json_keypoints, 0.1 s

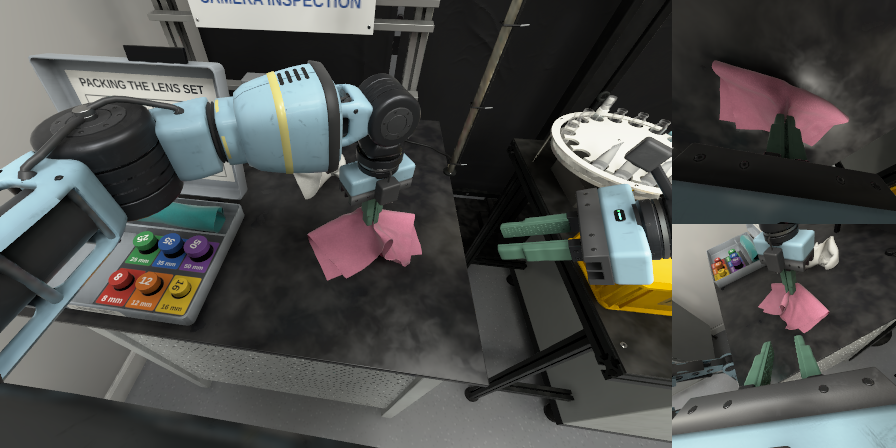R 463 -193 155, 24 75 -61, 95 -31 -1, 30. L 557 -5 69, 0 0 -100, 53 -85 0, 2. Base. Head 8 50. Camera 206 11 459, 64 9 -77, 14 -99 0
{"right": {"points": [434.8, -283.6, 228.1, 439.4, -185.3, 155.0, 487.2, -200.8, 154.6]}, "left": {"points": [557.1, -5.0, 188.7, 562.7, -14.8, 68.7, 551.0, 4.0, 68.7]}, "base": [0.0, 0.0, 0.000], "head": [0.140, 0.872]}

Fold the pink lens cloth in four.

{"right": {"points": [434.8, -283.6, 228.1, 439.4, -185.3, 155.0, 487.3, -200.7, 154.5]}, "left": {"points": [557.2, -5.0, 180.2, 562.2, -13.9, 60.2, 551.6, 3.1, 60.2]}, "base": [0.0, 0.2, 0.000]}
